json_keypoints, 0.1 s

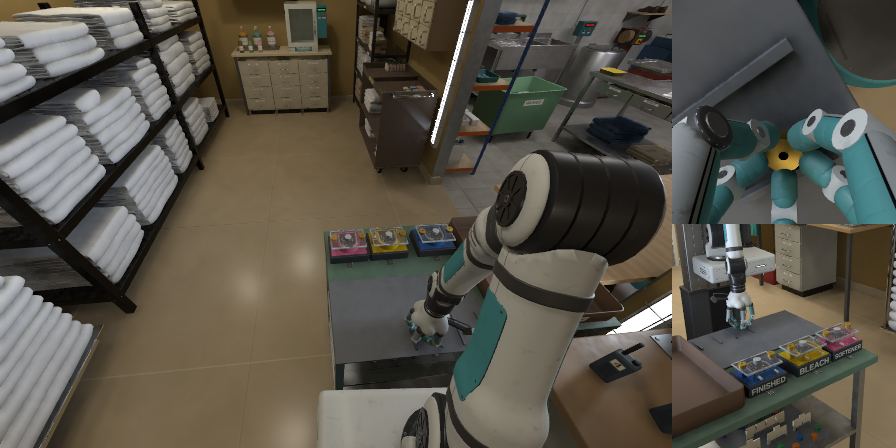R 358 -86 880, 0 0 -100, -10 99 0, 20, tips 0 -18 145, 17 -6 145, 11 14 145, -10 14 145, -17 -7 146. Base. Camera 24 185 1673, 72 -2 -70, -2 -100 0
{"arm": {"points": [358.4, -85.8, 1000.0, 360.3, -105.6, 880.0, 356.2, -65.6, 880.0], "thumb": [0.0, -18.5, 145.0], "index": [17.0, -5.5, 144.7], "middle": [11.3, 14.2, 145.5], "ring": [-10.1, 14.5, 144.8], "little": [-17.4, -6.6, 145.8]}, "base": [0.0, 0.0, 0.000]}

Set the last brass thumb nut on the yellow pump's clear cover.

{"arm": {"points": [359.2, -93.2, 1000.4, 360.4, -105.6, 880.3, 357.9, -80.5, 880.4], "thumb": [0.0, -13.2, 142.1], "index": [8.8, -3.1, 140.2], "middle": [4.7, 5.9, 140.4], "ring": [-4.5, 7.1, 140.2], "little": [-7.1, -2.6, 140.5]}, "base": [-0.1, 0.0, 0.000]}
